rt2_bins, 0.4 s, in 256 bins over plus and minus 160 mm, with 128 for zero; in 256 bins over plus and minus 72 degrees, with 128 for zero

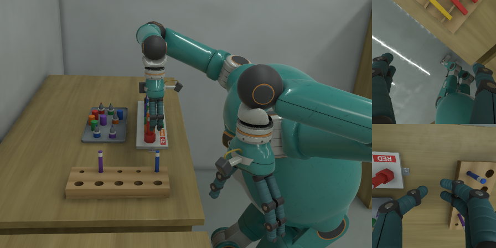R 376 -58 137, -2 5 -100, -8 100 6, 20, tips 0 -19 146, 12 18 147, -12 18 147. L 239 498 215, 0 0 -100, 57 -82 0, 126, tips 0 75 145, 12 -74 147, -12 -74 147. Base. Camera 434 1098 653, -12 -91 -40, -99 11 5

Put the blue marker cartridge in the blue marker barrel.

0 126 202 122 128 126 135 214 128 128 128 128 128 128 128 128 128 128 128 128 128 128 128 0 128 128 128 128 128 128 128 128 128 128 128 128
